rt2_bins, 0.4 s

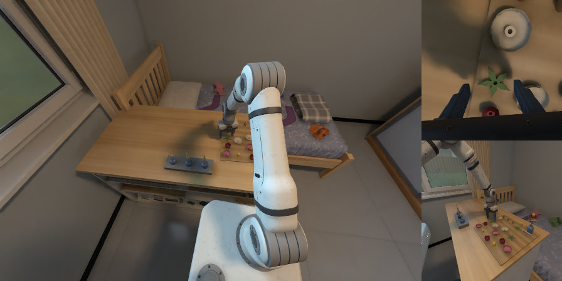R 598 167 44, 0 0 -100, 38 -92 0, 67. Base. Camera -2 163 757, 60 11 -79, 17 -98 0

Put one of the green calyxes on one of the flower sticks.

0 127 128 111 128 128 130 192 128 128 128
